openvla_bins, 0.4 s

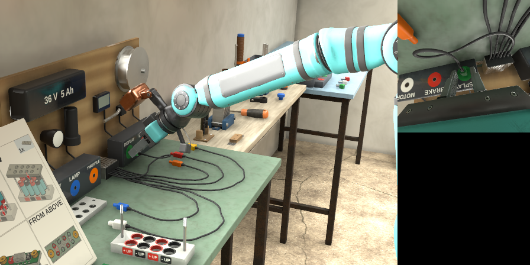R -168 47 1508, -68 56 48, -38 29 -88, 30. Camera 587, 3 -94 -33

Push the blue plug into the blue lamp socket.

133 118 118 128 128 128 69
